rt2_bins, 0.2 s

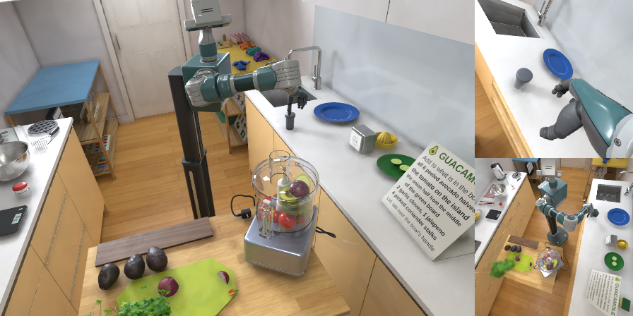R 403 218 191, 0 -1 -100, 51 86 -1, 78, tips 15 0 124, 24 94 125, 6 94 125, -10 40 66, -21 39 60. Base. Camera 507 -1225 886, -24 79 -56, 97 24 -7

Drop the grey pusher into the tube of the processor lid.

0 128 161 115 128 127 132 46 128 128 128 128 128 128 128 128 128 128 128 128 128 128 128 128 128 128
